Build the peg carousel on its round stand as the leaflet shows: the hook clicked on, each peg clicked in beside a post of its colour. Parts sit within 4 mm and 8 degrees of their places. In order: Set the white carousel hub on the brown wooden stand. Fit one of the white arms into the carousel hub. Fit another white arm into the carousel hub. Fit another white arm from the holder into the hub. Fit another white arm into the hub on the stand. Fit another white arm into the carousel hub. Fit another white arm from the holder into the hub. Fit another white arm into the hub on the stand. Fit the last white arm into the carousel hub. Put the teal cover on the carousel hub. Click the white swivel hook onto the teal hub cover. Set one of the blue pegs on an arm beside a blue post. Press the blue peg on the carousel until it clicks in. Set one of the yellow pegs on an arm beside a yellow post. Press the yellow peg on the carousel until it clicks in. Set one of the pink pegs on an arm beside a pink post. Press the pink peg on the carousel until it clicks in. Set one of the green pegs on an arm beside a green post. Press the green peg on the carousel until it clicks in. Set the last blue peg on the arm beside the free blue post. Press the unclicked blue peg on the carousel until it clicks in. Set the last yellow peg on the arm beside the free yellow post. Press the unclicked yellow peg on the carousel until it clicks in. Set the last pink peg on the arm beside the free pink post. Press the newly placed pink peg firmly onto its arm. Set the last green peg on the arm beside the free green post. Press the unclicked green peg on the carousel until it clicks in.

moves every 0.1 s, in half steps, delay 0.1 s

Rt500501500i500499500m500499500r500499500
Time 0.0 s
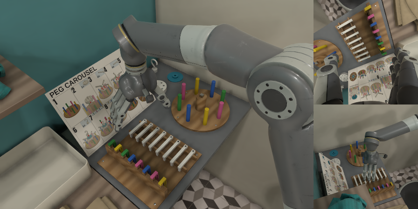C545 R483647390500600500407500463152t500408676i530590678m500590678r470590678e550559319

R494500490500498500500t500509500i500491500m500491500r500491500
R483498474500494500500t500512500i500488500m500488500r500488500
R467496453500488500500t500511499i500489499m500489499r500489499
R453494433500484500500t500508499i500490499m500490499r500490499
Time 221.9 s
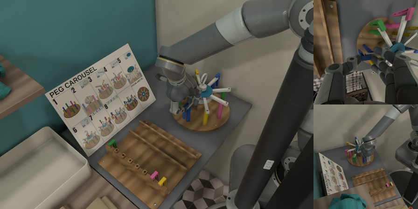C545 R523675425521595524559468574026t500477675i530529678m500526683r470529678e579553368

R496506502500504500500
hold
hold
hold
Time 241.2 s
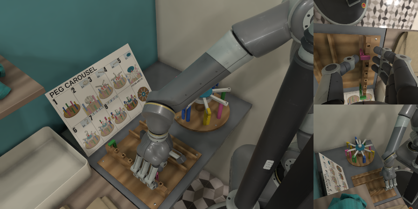C545 R492687357489599487437483424038t500468676i530530678m500530678r470530678e574554365

hold
R502500501t500507500m500495501
Rm500496501
Rm500496501
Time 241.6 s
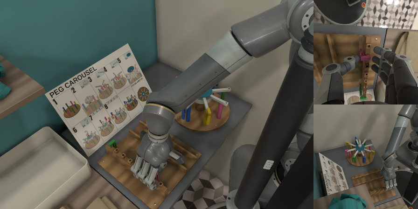C545 R492687357489599487437483424033t500471676i530530678m500528679r470530678e574554365

Rm500496501
Rt500502500m500496501
Rt500503500m500496501
Rt500504499m500496501
Rt500505499m500495500
Rt500506498m500494499
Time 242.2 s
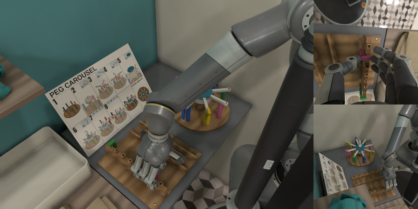C545 R492687357489599487437483424027t500475676i530530678m500525681r470530678e574554365

hold
Rt500506498
hold
hold
Re502502513
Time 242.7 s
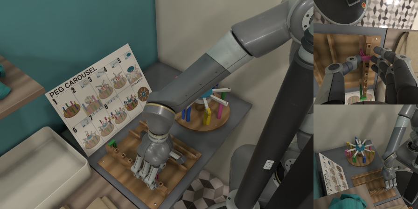C545 R492687357489599487437483424026t500476676i530530678m500525682r470530678e574554365

Re504506525
Re505508531
Re505508531
Re504510533
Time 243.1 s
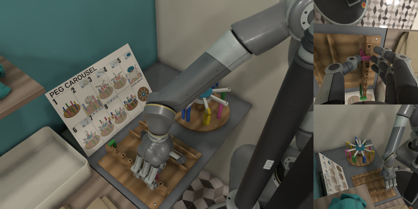C545 R492687357489599487437483424026t500476676i530530678m500525682r470530678e575555370

Re505510535
Re504512537
Re506514538
Re505516540
